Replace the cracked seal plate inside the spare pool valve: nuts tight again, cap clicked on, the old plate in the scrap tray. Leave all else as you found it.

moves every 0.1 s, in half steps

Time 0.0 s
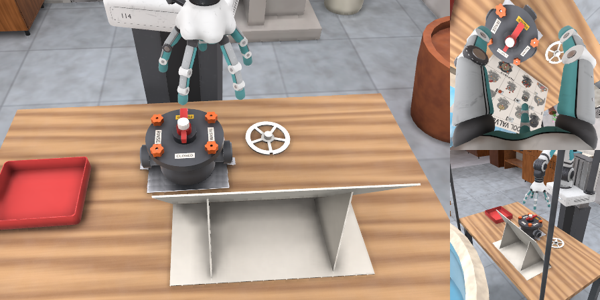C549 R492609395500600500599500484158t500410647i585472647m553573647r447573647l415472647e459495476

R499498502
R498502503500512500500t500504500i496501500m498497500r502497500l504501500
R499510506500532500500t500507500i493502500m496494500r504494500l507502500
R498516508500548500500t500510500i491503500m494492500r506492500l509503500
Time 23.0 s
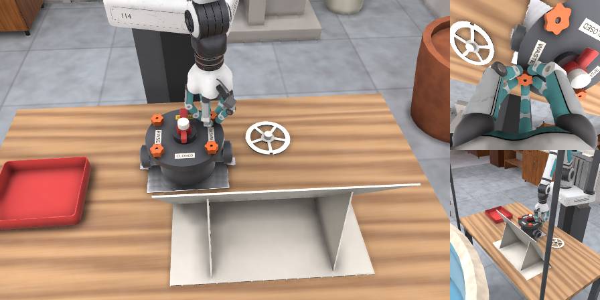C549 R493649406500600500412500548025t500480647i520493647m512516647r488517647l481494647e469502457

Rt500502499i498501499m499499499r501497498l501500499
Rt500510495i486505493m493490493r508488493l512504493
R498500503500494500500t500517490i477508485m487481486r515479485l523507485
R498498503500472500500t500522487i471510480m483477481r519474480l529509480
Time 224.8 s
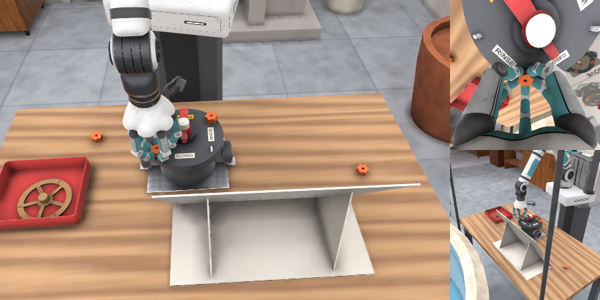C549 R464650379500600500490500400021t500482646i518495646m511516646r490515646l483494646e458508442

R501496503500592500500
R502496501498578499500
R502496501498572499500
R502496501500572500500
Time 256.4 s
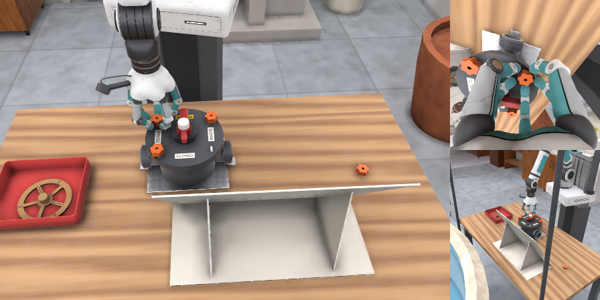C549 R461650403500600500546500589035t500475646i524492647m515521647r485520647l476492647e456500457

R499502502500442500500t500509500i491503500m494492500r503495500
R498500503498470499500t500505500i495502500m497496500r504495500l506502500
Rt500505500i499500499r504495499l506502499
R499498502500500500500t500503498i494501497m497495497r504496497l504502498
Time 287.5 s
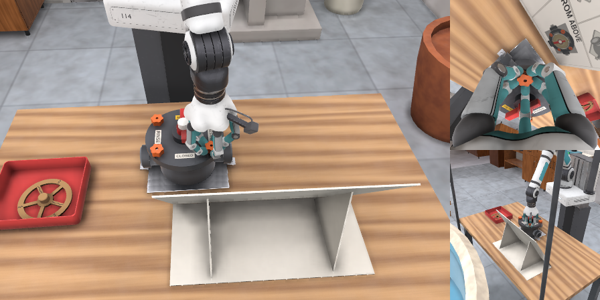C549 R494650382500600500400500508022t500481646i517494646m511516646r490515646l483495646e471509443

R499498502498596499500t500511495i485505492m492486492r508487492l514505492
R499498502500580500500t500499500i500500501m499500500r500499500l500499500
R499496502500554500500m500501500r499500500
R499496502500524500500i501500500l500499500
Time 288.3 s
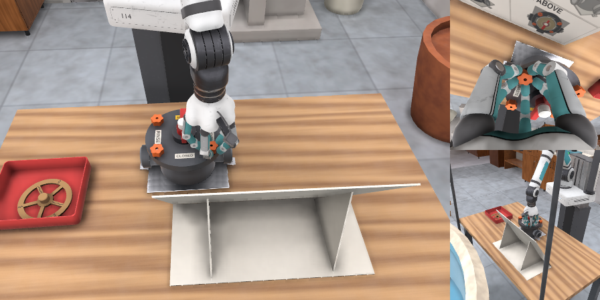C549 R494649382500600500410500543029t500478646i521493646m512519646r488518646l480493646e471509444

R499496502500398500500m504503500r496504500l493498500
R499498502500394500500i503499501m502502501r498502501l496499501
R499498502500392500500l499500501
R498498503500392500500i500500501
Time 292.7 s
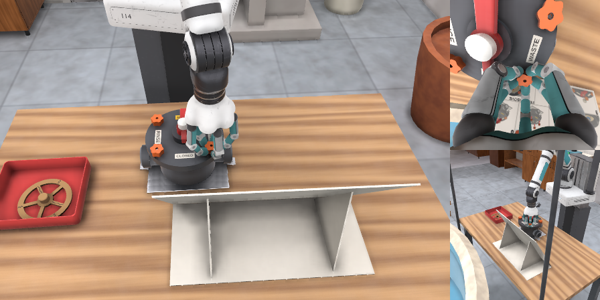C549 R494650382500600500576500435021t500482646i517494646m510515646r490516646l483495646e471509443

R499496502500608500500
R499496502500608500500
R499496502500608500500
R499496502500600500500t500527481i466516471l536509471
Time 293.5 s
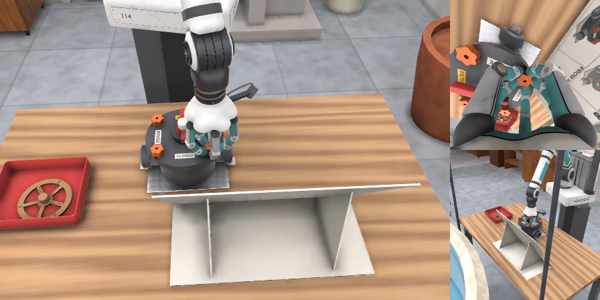C549 R494650381500600500454500411021t500482646i517494646m510515646r489516646l482494646e471509443

R498496503500572500500
R498496503501570498500
R498496503501570498500
R498496503498572499500
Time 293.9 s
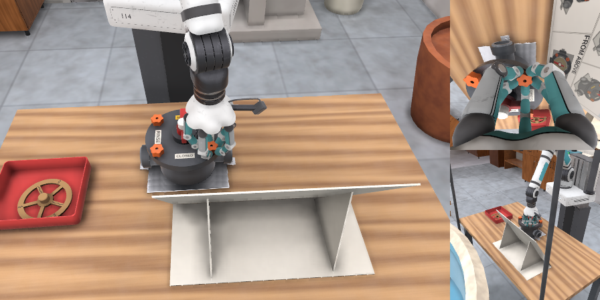C549 R494650381500600500416500446021t500482646i517494646m510515646r489516646l482495646e471509443

R498496503498572499500
R499496502500572500500
R499496502500572500500i467517470r518465469
R499494502500572500500
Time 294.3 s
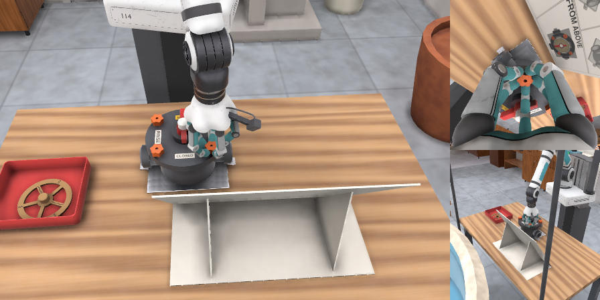C549 R494650382500600500400500495021t500482645i516491646m514513646r490515646l483498645e471509443

R499494502500572500500i467521470m475471470l536503472
R499494502500560500500m473473470l536501473
R497494501498542499500t500526482i468524470m471474470r515465470l536498473
R499498502500496500500
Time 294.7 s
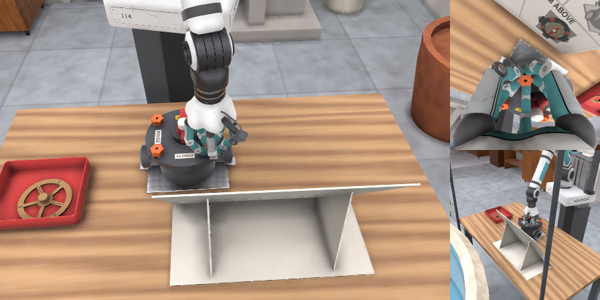C549 R494650382500600500404500530021t500482645i516489646m515511646r492516646l483499645e471509443

Ri469526470m470475470r514464470l537496473
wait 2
R498498503i469526469m471474469l537496472
Rt500522485i469521472m474476474r515469475l534497477
Rt500510495i486508492m488489492r507486492l515500492
Rt500499500i499500500m500500501r501500500l500501500
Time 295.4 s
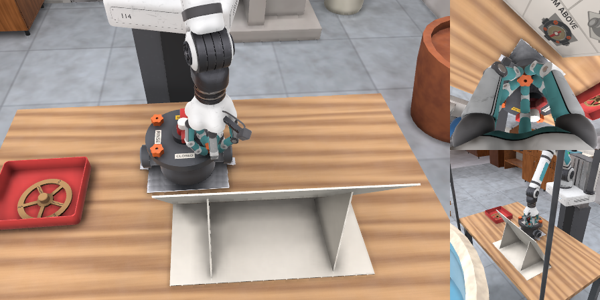C549 R494650382500600500402500521021t500482646i516490646m514513646r490515646l482498646e471509443

Ri501500500m500501500r500501500l499500500
R499498502r499500500
Rt500500499i500501499m499501499r499500499l500499499
Rt500499499i501501499m500502499r498500499l499499499
Rt500495499i506501499m502505499r496503499l495496499
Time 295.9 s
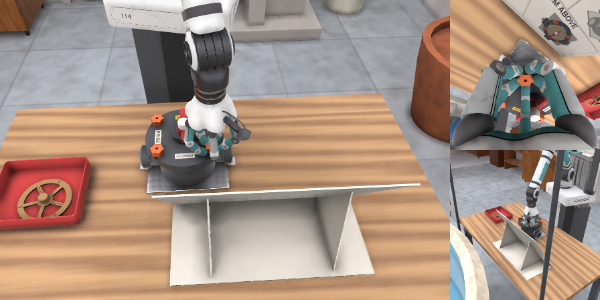C549 R494650382500600500402499522026t500479646i518489646m516514647r489518646l480498646e471509443

Rt500494501i507502500m501507500r495504500l494494501
Ri507502500m500506500r497503500l496495501
Rt500498501i503502501m499503501r499502501
hold
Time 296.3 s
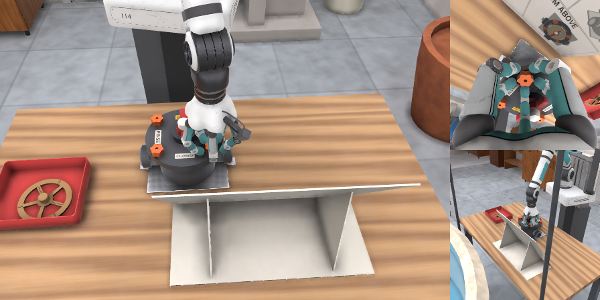C549 R494650382500600500402500522037t500474646i525491646m516521647r485521646l475492646e471509443

hold
R498476503i499500500
R497452505
R495432516
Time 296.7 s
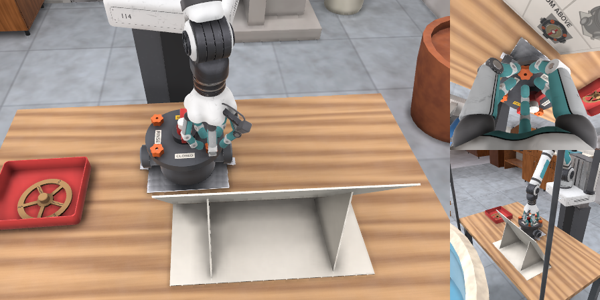C549 R494644382500600500402500522037t500474646i525492647m516521647r485521647l475492646e470507446

R491424530t500498500i502500500m501502500r499501500l498499501
R488420547t500495500i505499500m503505500r496504500l494498501
R484422561t500491500i508497500m505507500r495507500l491497500
R483426571t500489500i510496500m506509500r493509500l490497500
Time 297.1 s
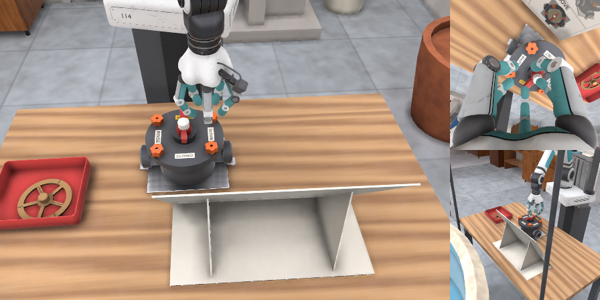C549 R491628393500600500402500522049t500467646i530490647m519526647r481526647l469490647e464499462

R481430575t500489500i511496500m507509500r493510500l489496500
R479436576t500489500i512496500m507510500r493510500l489496500
R479442581t500489500i512497500m507510500r493510500l488496500
R479454581501500498500t500489500i512497500m507510500r493510500l488496500
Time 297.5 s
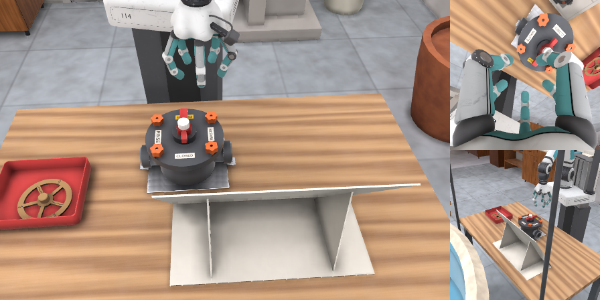C549 R487615409500600499402500522077t500453647i544486647m527537647r473537647l456486647e456494484

R482470573t500492500
R485492552i505498500
R492510528
R497512510
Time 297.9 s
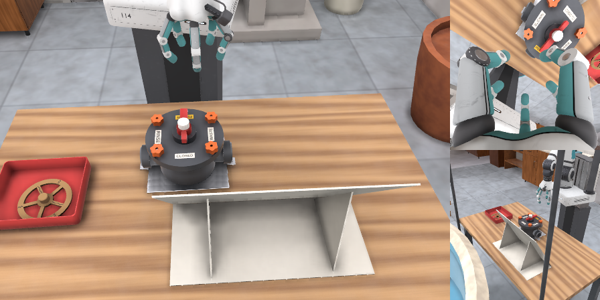C549 R485614418501600499402501522089t500447646i550484647m531542647r469543647l450484647e451495496

hold
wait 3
R497500501
hold
R498500499
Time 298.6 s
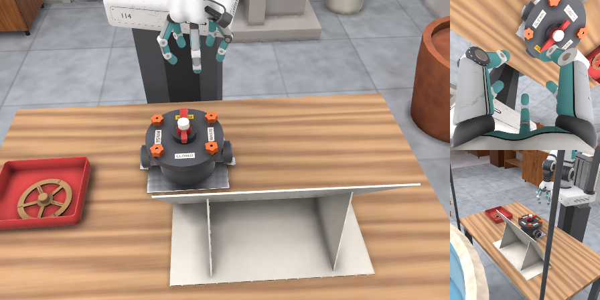C549 R485614418500600500402500522089t500447646i550484647m531542647r469543647l450484647e451495496

hold
hold
hold
hold
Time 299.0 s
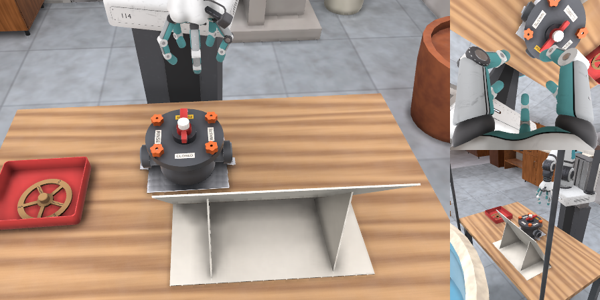C549 R485614418500600500402500522089t500447646i550484647m531542647r469543647l450484647e451495495

hold
hold
hold
hold
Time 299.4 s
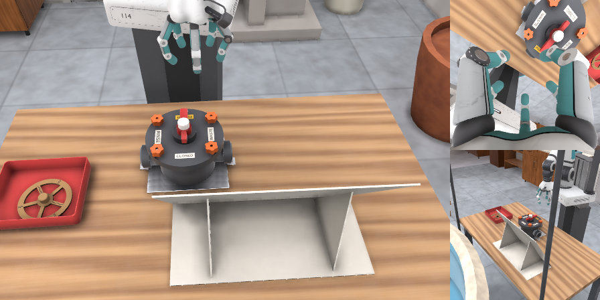C549 R485614418500600500402500522089t500447646i550484647m531542647r469543647l450484647e451495495

done
